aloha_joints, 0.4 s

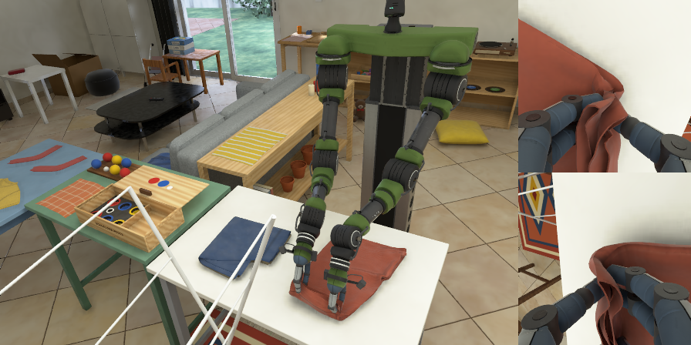R joints -17 37 57 -15 -27 -164, 821 -22 849, 46 8 -88, -87 -15 -47, 0, tips 0 -5 145, 12 10 148, -12 11 148. L joints -12 47 41 -20 -41 -153, 815 103 817, 16 1 -99, 98 10 16, 1, tips 0 8 143, 12 -10 145, -12 -10 145. Torso joints 569. Base. Camera 1599 426 1852, -69 -50 -52, -53 84 -9
[-0.202, 0.812, 0.720, -0.343, -0.721, -2.679, 0.01, 0.000, 0.008, 0.143, 0.012, -0.010, 0.145, -0.012, -0.010, 0.145, -0.291, 0.638, 0.997, -0.262, -0.465, -2.861, 0.00, 0.000, -0.005, 0.145, 0.012, 0.010, 0.148, -0.012, 0.011, 0.148, 0.569, 0.000, 0.000, 0.000]

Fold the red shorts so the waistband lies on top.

[-0.217, 0.674, 1.020, -0.379, -0.769, -2.684, 0.00, 0.000, -0.002, 0.138, 0.012, -0.001, 0.142, -0.012, 0.000, 0.141, -0.301, 0.587, 1.172, -0.254, -0.587, -2.875, 0.00, 0.000, 0.026, 0.125, 0.012, -0.017, 0.133, -0.012, -0.015, 0.134, 0.569, 0.000, 0.000, 0.000]
